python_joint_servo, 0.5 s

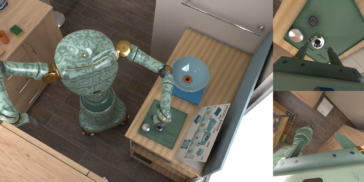R joints 15 132 -4 105 164 -103 40, 345 -454 373, 0 0 -100, 0 -100 0, 110. L joints 73 49 -69 83 -141 111 -21, 531 333 88, 0 0 -100, 29 96 0, 64. Torso joints 356. Base. Camera 971 -50 1808, -38 17 -91, 36 93 2
right.servo_j([0.257, 2.307, -0.074, 1.836, 2.863, -1.798, 0.706])
right.gripper.move(0.110)
left.servo_j([1.279, 0.854, -1.211, 1.450, -2.462, 1.941, -0.374])
left.gripper.move(0.064)
torso.move(0.356)
base.move(0.000, 0.000, 0.000)

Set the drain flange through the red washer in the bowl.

left.servo_j([1.263, 0.842, -1.204, 1.438, -2.469, 1.923, -0.345])
